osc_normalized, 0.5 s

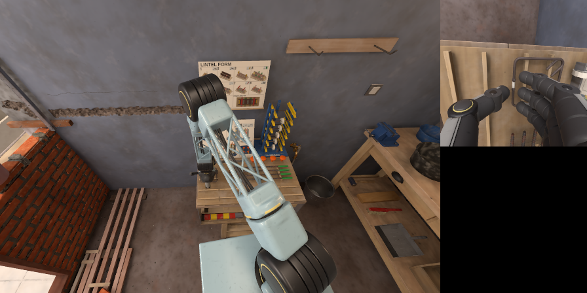R 641 169 76, 23 -3 -97, 97 -11 23, 13, tips 0 -19 176, 30 17 178, 0 17 178, -30 17 178. Base. Camera 18 191 1079, 67 -11 -74, -16 -99 0

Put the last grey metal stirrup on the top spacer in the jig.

[0.048, -0.006, -0.212, 0.000, 0.000, 0.000, 0.83, 0.000, 0.000, 0.000, 0.000, 0.000, 0.000, 0.000, 0.000, 0.000, 0.000, 0.000, 0.000, 0.000, 0.000, 0.000]
